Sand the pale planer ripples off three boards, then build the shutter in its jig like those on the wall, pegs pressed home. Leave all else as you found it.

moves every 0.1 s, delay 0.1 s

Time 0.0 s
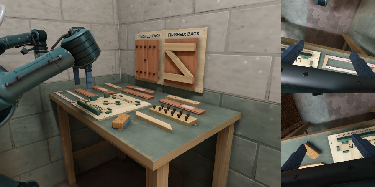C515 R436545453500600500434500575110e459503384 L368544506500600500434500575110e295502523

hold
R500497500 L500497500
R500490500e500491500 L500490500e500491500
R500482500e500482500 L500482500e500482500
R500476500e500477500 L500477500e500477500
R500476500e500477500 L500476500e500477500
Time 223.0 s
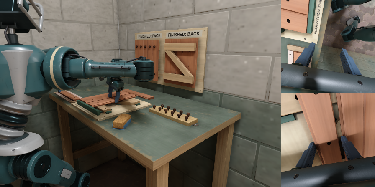C515 R458580519483596520437473573061e503526442 L393565510500600500424500435060e327519546

R492500507
R493500506
R495500505
hold
hold
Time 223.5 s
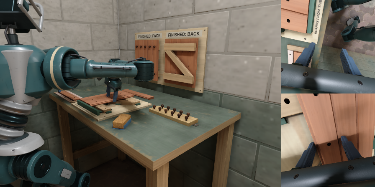C515 R455580521483597520437474573061e503527447 L393565510500600500424500435060e327519546

hold
R502499498
R505497495
R507489493
R508481496500501500500
R510482504499506500500
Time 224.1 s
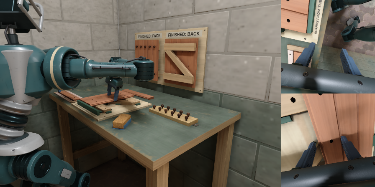C515 R458575519483596520437474573060e503526443 L393565510500600500424500435060e326519546

R513488513498512500500
R515495520497516500500
R516499523496518500500
R517501524496519500500
R517502524497519500500
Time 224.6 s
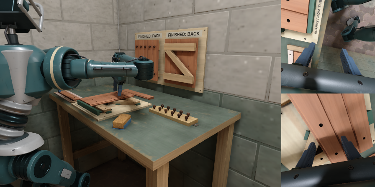C515 R466572529488598518461478590060e503527452 L393565510500600500424500435060e327519546

R516501523497518500500
R516501523497518500500
R516501524497518500500e497497522
R516501523496518500500e496498522
R516501523497519500500
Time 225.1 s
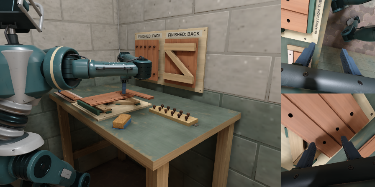C515 R474573542494599515494485599060e501527464 L393565510500600500424500435060e327519546

R516502523497519500500
R516501522497518500500
R516501523497518500500
R516501523496518500500
R515501523496518500500
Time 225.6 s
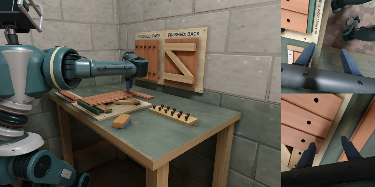C515 R482573554497599511525490596060e498528474 L393565510500600500424500435060e327519546

R515501522497518500500
R516501522497518500500
R516501523497518500500
R515501523497518499500
R515501522497517499500
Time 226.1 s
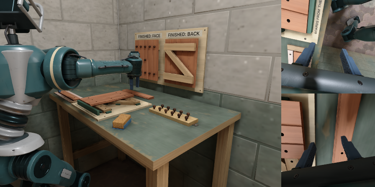C515 R490574566499600504556497583060e490527488 L393565510500600500424500435060e327519546

R514501521497516500500
R511500516498513500500
R507500510499509499500
R504500505499505499500
hold
